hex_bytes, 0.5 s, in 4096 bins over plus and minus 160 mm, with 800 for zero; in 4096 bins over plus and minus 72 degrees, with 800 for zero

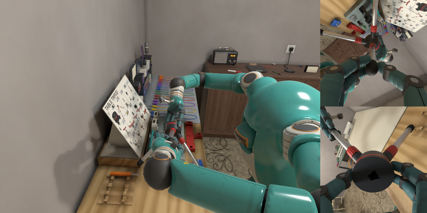R 63 492 740, -10 45 -89, -48 76 44, 56, tips 0 -39 145, 12 35 146, -12 34 146. L 35 419 554, 13 35 93, -74 -59 33, 9, tips 0 13 145, 12 -12 146, -12 -14 146. Base. Camera 747, 1 47 88, 100 -1 0

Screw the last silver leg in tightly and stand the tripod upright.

800800800800800800AC58008008008008008008008008007E77F48057F97FAE49FFF800800800800800800800800800800800800
